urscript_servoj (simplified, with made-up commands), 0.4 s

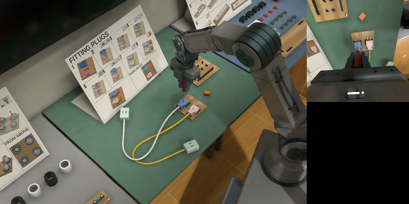R joints -15 25 -39 111 20 50 76, 497 -130 878, 0 -1 -100, -94 35 0, 20. Torso joints 412. Base. Camera 147 788 1932, 30 -57 -76, -90 -44 -2
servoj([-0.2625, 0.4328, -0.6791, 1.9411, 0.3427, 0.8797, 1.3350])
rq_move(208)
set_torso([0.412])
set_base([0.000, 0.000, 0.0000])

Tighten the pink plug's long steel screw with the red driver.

servoj([-0.1804, 0.3827, -0.5704, 1.9468, 0.2621, 0.8786, 0.9120])
rq_move(221)
